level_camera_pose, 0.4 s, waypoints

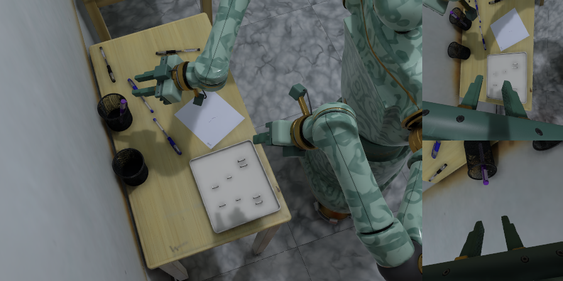R -210 913 528, -89 44 9, -10 1 -100, 32. L 98 863 353, -51 83 23, 86 49 11, 35. Base. Camera 1160, -3 92 38, 100 3 0
R447728382411544509490501400032 L524716338449583523586549511035 B500500500

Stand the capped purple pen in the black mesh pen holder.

done
